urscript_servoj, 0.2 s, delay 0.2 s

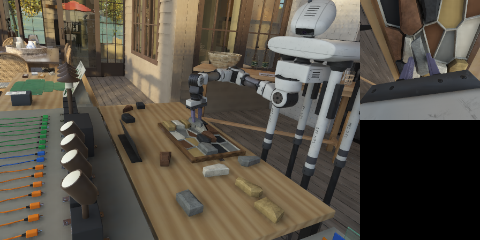R joints 83 97 -88 111 100 -98 -72, 618 -224 93, -15 -4 -99, 97 17 -15, 32. Torso joints 584. Base. Camera 1280 914 564, -41 -84 -35, -91 41 8
servoj([1.4566, 1.6972, -1.5305, 1.9351, 1.7391, -1.7123, -1.2569])
rq_move(180)
set_torso([0.584])
set_base([0.000, 0.000, 0.0000])

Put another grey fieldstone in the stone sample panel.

servoj([1.4490, 1.6658, -1.5663, 1.9419, 1.7014, -1.6965, -1.2540])
rq_move(206)
